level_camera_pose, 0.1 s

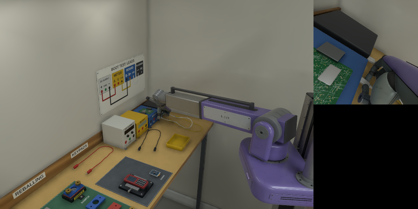R 29 818 1565, -17 98 -3, 54 12 83, 0, tips 17 36 104, 19 59 104, 7 33 70, -8 29 64, -17 31 56. Base. Camera 845, 0 41 91, 100 0 0
R507705641483598497554512583000t500500500i500500500m500500500r500500500l500500500 B500500500

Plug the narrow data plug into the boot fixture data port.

R507704641490599492554512583000t501503498i501494497r500500498l501500501
